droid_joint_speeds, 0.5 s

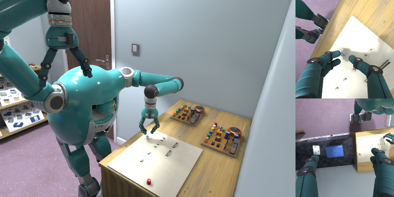R joints 29 146 29 86 -31 113 121, 330 -291 448, 0 0 -100, 0 100 0, 126, tips 0 -75 146, 12 74 147, -12 74 147. L joints 94 60 -59 132 -90 97 128, 363 121 59, 0 0 -100, 81 58 0, 19, tips 0 19 145, 12 -18 146, -12 -18 147. Torso joints 402. Base. Camera 850 -575 624, -54 74 -40, 79 61 5

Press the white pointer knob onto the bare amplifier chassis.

[0.00, 0.00, 0.00, 0.00, 0.00, 0.00, 0.00, 0.00, 0.000, 0.000, 0.000, 0.000, 0.000, 0.000, 0.000, 0.000, 0.000, 0.00, -0.01, -0.01, -0.01, -0.01, 0.00, 0.01, 0.84, 0.000, 0.000, 0.000, 0.000, 0.000, 0.000, 0.000, 0.000, 0.000, 0.000, 0.000, 0.000, 0.000]
